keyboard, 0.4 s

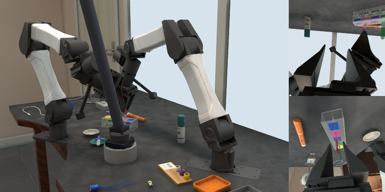R -79 325 1170, -39 90 18, -41 1 -91, 30. L -97 266 1035, 72 50 48, -50 -11 86, 55. Camera 1204, 0 23 97, 100 2 0

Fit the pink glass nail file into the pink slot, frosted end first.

R> d3 r20 s3 k1 l1
